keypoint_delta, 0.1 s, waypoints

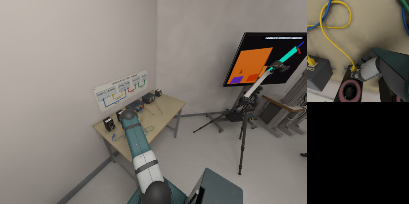R -299 787 805, -34 7 94, -9 99 -11, 2, tips 15 33 124, 16 58 126, 6 44 68. Base. Head -53 34. Camera 826, 0 56 83, 100 0 0

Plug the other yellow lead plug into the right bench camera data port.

R497500502500505500500496501t500505499i501495499m500500499 B500500500 E501500
